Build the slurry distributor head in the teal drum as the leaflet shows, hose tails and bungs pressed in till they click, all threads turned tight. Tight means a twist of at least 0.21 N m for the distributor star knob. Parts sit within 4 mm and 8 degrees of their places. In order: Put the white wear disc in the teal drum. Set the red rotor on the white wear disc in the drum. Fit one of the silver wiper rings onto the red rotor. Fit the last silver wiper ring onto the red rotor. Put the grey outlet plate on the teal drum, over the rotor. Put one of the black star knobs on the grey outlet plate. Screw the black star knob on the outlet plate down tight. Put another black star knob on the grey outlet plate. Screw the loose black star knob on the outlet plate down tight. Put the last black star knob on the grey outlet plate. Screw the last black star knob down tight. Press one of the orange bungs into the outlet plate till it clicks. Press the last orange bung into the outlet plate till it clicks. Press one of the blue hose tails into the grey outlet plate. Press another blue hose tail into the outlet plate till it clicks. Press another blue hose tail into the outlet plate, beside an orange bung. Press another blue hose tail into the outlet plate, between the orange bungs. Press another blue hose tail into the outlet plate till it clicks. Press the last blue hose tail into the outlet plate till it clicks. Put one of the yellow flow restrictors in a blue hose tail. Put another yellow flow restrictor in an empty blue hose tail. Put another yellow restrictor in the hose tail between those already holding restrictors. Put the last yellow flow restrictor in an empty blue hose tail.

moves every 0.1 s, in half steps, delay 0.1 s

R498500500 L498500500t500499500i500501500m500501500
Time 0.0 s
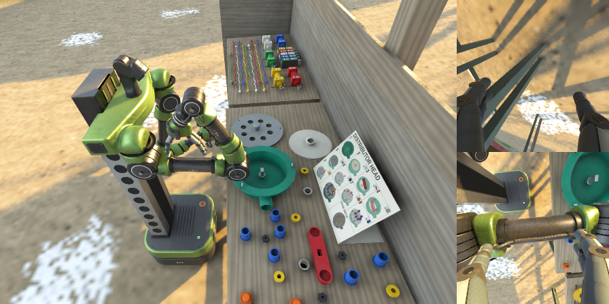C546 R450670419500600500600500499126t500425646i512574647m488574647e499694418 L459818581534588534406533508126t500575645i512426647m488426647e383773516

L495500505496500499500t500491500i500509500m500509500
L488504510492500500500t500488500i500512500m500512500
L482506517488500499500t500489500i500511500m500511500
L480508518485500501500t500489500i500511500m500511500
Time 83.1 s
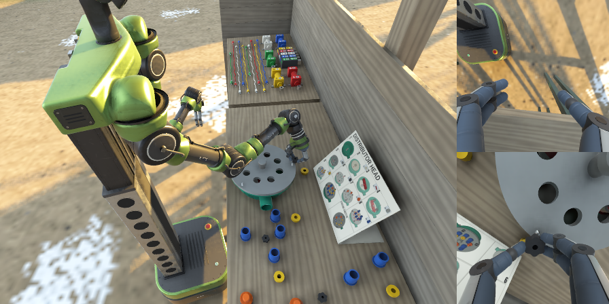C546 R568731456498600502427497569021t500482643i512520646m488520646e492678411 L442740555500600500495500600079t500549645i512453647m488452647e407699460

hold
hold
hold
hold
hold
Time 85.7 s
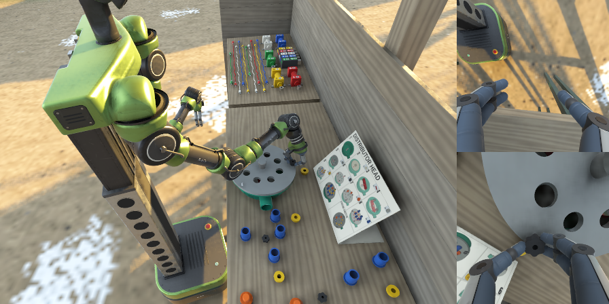C546 R567735455495600505427493568021t500482643i512520646m488520646e490680409 L442739555500600500495500600079t500549645i512453647m488452647e407699460

Rt500532483
hold
R498500500
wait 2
Rt500515494i500482493m500480493
Rt500502500i500498500m500498500
Rt500499500i500501500m500501500
Rt500498500i500503500m500503500
Rt500498500i500504500m500504500
Rt500493500i500507500m500508500
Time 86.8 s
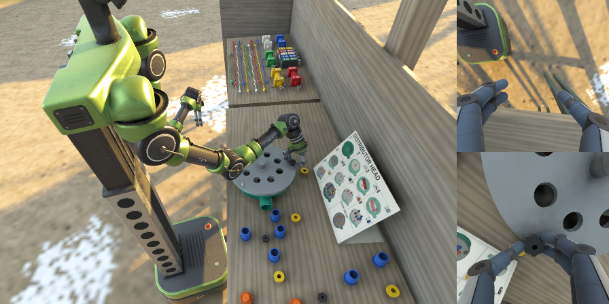C546 R567735455495600505427493568027t500479644i512522646m488522647e490680409 L442740555500600500495500600079t500549645i512453647m488452647e407699460

Rt500482501i500516500m500516500
Rt500476501i500522500m500518500
Rt500472501i500527500m500523500
Rt500475501i500524500m500527500
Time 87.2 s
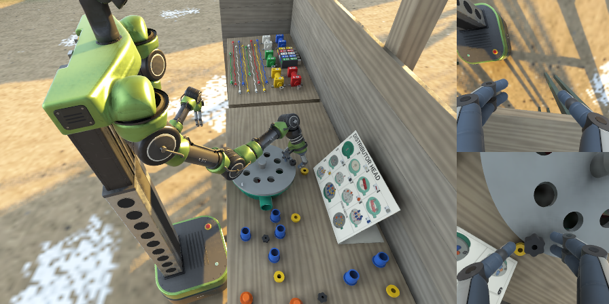C546 R567736456495600506427493568069t500456646i512543647m488541647e490680409 L442739555500600500495500600079t500549645i512453647m488452647e407699460

Rt500471500i500526500m500530500
Rt500478500i500521500m500524500
R493498505498500498500m500514499
R475498523493500492500t500494499i500508499m500506499
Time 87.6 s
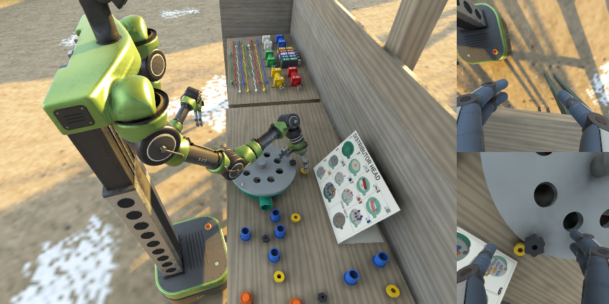C546 R567736456495600505428493569126t500427646i512571647m488572647e490680409 L442739555500600500495500600079t500549645i512453647m488452647e407699460

R459498540490500490500i500503500
R447498554490500492500
R441496547
R436498523
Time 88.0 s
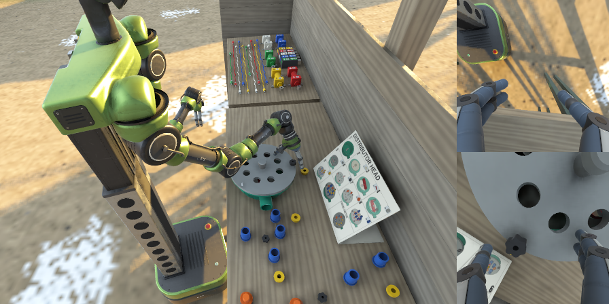C546 R561735462500600501427499569126t500425645i512574647m488573647e487680412 L442739555500600500495500600079t500549645i512453647m488452647e407699460

R434498504
R435500506
R444500525t500504502 L499498496
R461500547t500506503
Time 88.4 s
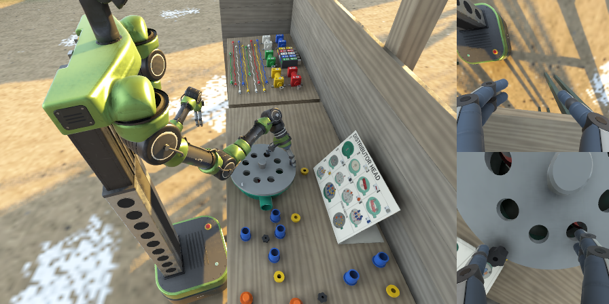C546 R551735464500600500428501569126t500420643i512574647m488573647e481683412 L442739554500600500495500600079t500549645i512453647m488452647e407699460

R489498559t500508504
R523498556t500508504
R550498544
R571498520t500506502
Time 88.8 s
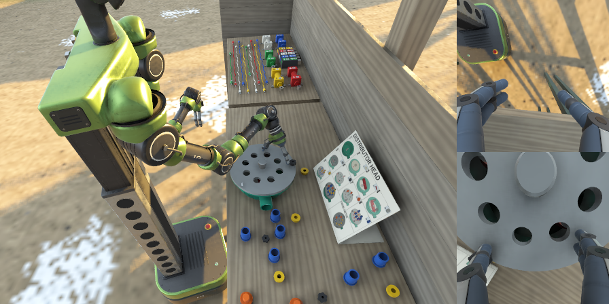C546 R549735472501600499430501572126t500431648i512574647m488573647e483678418 L441739554500600500495500600079t500549645i512453647m488452647e407699460

R563504481t500498499
R538502449t500494497
R504500433t500489496
R471500434t500487495
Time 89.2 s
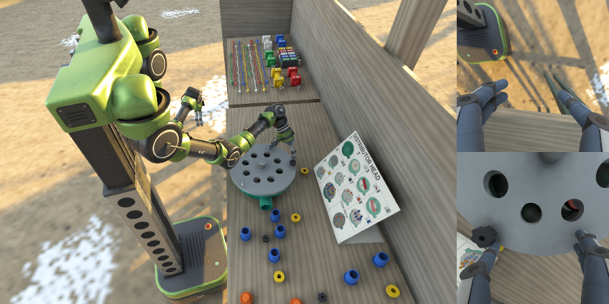C546 R558735471501600501426500567120t500437649i512574647m488573647e486678417 L442740555499600499495501600079t500549645i512453647m488452647e407699460

R446502445t500484494
R430504464t500482493
R428504482t500481492
R492490488502500498500t500483492 B500500500
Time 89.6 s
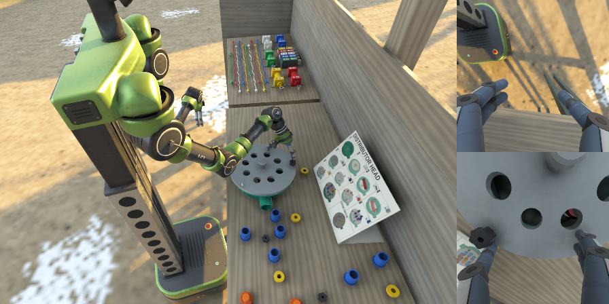C546 R553736472501600503420499559126t500427646i512574647m488573647e480684412 L443740556499600499495501600079t500549645i512453647m488452647e407699459

R504488480
hold
Rt500485493
Rt500484492
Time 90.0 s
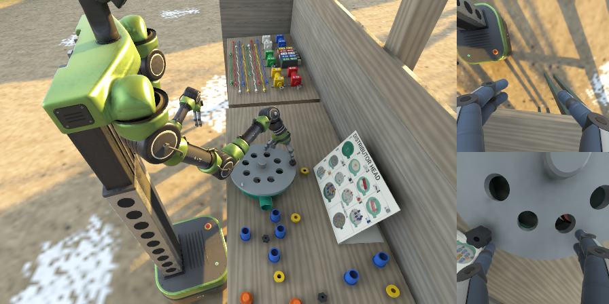C546 R552734471501600507417497556126t500429647i512574647m488574647e481684412 L441739554500600500495500600079t500549645i512453647m488452647e407699459

R506500483494514499500t500483492
Rt500484492
hold
Rt500494497
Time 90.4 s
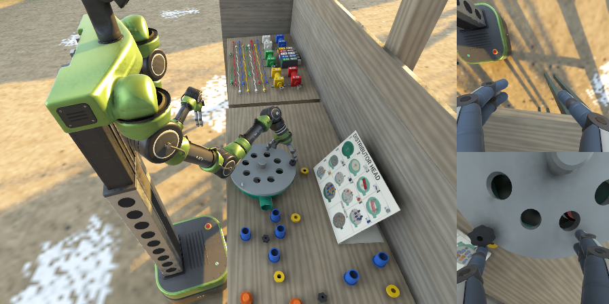C546 R554735471501600505419498558126t500416641i512574647m488574647e482683413 L442740555499600499495501600079t500549645i512453647m488452647e407699460

R495498495t500501500
R499500506t500505503
R503498513498506502500t500508505
R503486513496512501500t500511506
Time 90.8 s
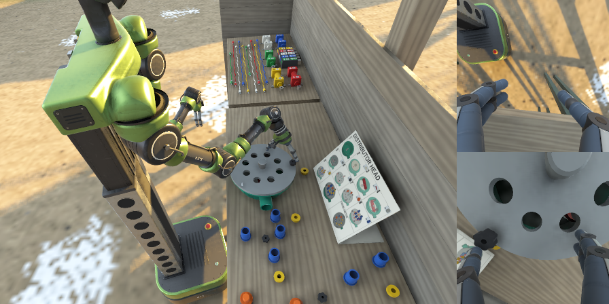C546 R554734470502600504420500561126t500412639i512574647m488574647e482683413 L441739555500600500495500600079t500549645i512453647m488452647e407699460

R502474511493520503500t500513506
R500464508491526502500t500513506
R504464493491526504500t500509504
R521476451493518503500t500502501
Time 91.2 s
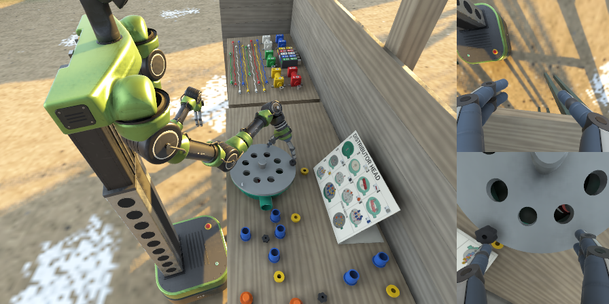C546 R554731473501600499427501569126t500425645i512574647m488574647e485679418 L441740555500600500495500600079t500549645i512453647m488452647e407699460

R531490421498510502500
R526500426t500498499
R514508454
R504534480
